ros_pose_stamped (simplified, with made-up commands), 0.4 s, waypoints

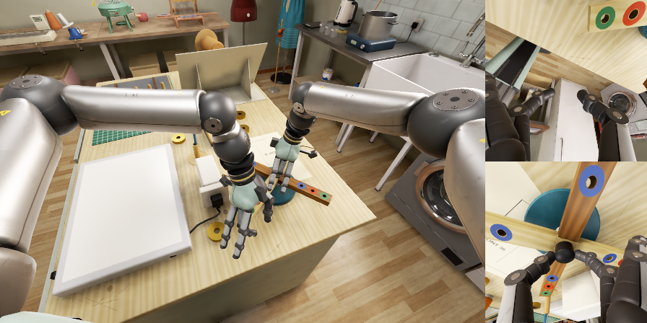R 651 -38 104, -4 20 -98, -100 2 5, 27, tips 0 -26 145, 23 98 134, 0 20 146, -23 102 129. L 396 4 173, -25 -33 -91, 80 -60 0, 35, tips 0 27 145, 23 -102 129, 0 -25 147, -23 -100 132. Base. Head 8 46. Camera 137 12 672, 68 10 -72, 14 -99 0
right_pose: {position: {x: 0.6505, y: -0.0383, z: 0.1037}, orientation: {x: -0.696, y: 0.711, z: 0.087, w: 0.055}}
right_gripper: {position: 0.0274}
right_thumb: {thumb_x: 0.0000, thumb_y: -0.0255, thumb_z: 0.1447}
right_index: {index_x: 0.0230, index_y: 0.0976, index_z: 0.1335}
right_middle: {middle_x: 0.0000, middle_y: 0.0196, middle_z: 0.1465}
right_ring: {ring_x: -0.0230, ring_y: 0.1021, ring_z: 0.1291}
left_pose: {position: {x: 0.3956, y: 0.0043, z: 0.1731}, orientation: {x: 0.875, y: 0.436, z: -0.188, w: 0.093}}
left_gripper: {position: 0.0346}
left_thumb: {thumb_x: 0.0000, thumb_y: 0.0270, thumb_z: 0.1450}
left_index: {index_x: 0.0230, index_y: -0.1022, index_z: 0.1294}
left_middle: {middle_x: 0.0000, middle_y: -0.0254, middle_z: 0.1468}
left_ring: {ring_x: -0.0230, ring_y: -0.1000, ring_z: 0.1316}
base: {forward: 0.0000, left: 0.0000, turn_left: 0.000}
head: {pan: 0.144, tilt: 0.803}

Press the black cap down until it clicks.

right_pose: {position: {x: 0.6514, y: -0.0377, z: 0.1057}, orientation: {x: -0.695, y: 0.711, z: 0.087, w: 0.055}}
right_gripper: {position: 0.0105}
right_thumb: {thumb_x: 0.0000, thumb_y: 0.0078, thumb_z: 0.1289}
right_index: {index_x: 0.0230, index_y: 0.0906, index_z: 0.1389}
right_middle: {middle_x: 0.0000, middle_y: -0.0230, middle_z: 0.1198}
right_ring: {ring_x: -0.0230, ring_y: 0.0928, ring_z: 0.1371}
left_pose: {position: {x: 0.3958, y: 0.0044, z: 0.1730}, orientation: {x: 0.875, y: 0.436, z: -0.188, w: 0.094}}
left_gripper: {position: 0.0341}
left_thumb: {thumb_x: 0.0000, thumb_y: 0.0265, thumb_z: 0.1449}
left_middle: {middle_x: 0.0000, middle_y: -0.0253, middle_z: 0.1469}
left_ring: {ring_x: -0.0230, ring_y: -0.1028, ring_z: 0.1290}
base: {forward: 0.0002, left: 0.0000, turn_left: 0.000}
